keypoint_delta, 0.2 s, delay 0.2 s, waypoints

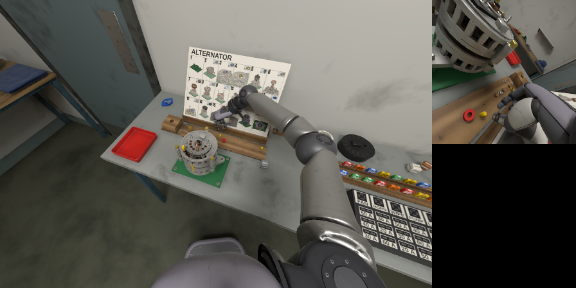R 21 537 477, 0 100 0, -100 0 9, 3, tips 12 28 104, 14 51 106, 5 36 60, -9 34 54. Base. Head -6 54. Camera 614, 0 81 58, 100 0 0

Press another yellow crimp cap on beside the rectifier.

R500524500508500500492500501t501494501i499506499m500500502r500500501 B500501500 E505497
